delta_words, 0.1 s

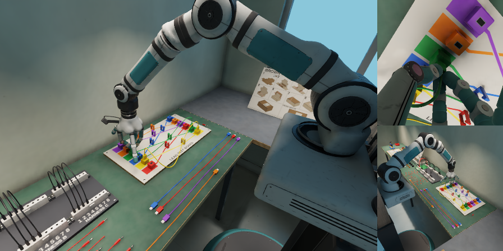R -212 538 663, -1 100 1, 78 1 63, 4, tips 0 -8 146, 111 -36 130, 6 9 146, -7 8 148, -112 -36 129. Base. Camera 1367, 4 54 84, 100 -7 0

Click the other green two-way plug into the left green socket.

R right 2 down 2 away 1 tipright 1 open 12t500490500i499501502m504506500r497505498l500500501 B500500500
